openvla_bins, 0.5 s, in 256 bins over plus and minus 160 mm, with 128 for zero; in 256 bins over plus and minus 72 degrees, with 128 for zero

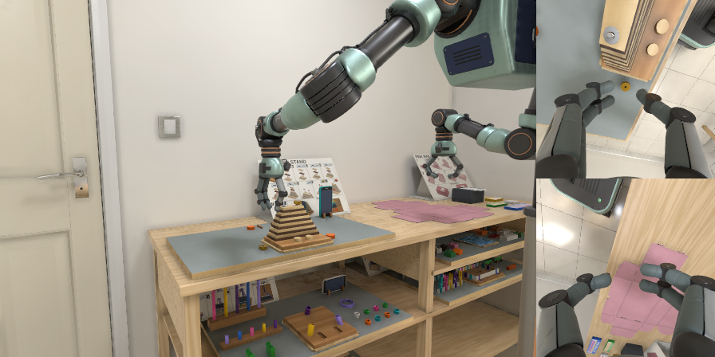R 685 -1 1233, 2 99 10, -76 -5 64, 35, tips 0 -26 130, 12 26 131, -12 25 131. L 11 83 956, 2 99 10, 67 6 -74, 29, tips 0 24 146, 12 -23 146, -12 -23 146. Base. Camera 326, -2 -99 -10

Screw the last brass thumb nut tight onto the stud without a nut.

128 128 128 128 128 128 70 128 128 128 128 128 128 128 128 128 110 192 115 128 102 126 61 128 128 128 128 128 128 128 128 128 128 128 128
